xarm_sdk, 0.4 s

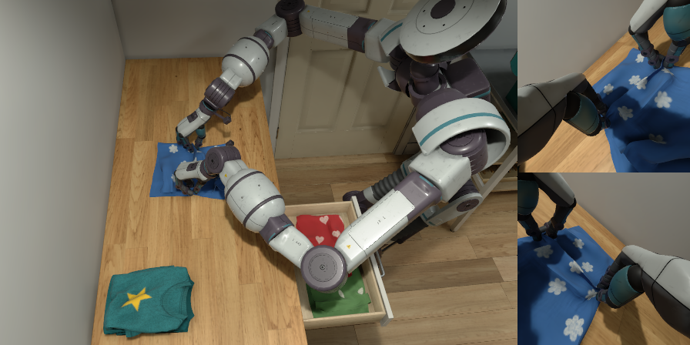R 800 -189 822, 1 0 -100, 97 23 1, 1, tips 22 42 154, 29 63 155, 7 64 155. L 803 5 821, 2 0 -100, -96 29 -2, 0, tips 21 -45 153, 30 -62 155, 6 -58 152. Base. Camera 726 866 2019, -11 -60 -79, -99 11 5
right.set_servo_cartesian([799.8, -188.6, 822.4, 179.4, 0.2, 103.2])
right.set_gripper_position(8)
right.move_thumb(22.4, 41.9, 153.9)
right.move_index(29.3, 62.8, 154.9)
right.move_middle(6.7, 64.1, 154.9)
left.set_servo_cartesian([803.2, 4.9, 821.3, -178.6, 0.1, -106.7])
left.set_gripper_position(0)
left.move_thumb(20.9, -44.5, 152.7)
left.move_index(29.9, -62.3, 154.8)
left.move_middle(6.4, -57.8, 151.6)
base.move(0.0, 0.0, 0.0)

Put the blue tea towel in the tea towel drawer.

right.set_servo_cartesian([799.9, -190.2, 850.3, 179.6, 0.3, 103.2])
right.set_gripper_position(0)
right.move_thumb(25.7, 79.9, 137.8)
right.move_index(28.5, 37.8, 142.9)
right.move_middle(7.0, 50.6, 147.8)
left.set_servo_cartesian([803.8, 5.9, 850.3, -178.7, 0.3, -106.7])
left.move_thumb(26.1, -78.7, 137.5)
left.move_index(27.6, -37.3, 142.5)
left.move_middle(6.8, -52.1, 148.3)
base.move(0.0, 0.1, 0.0)
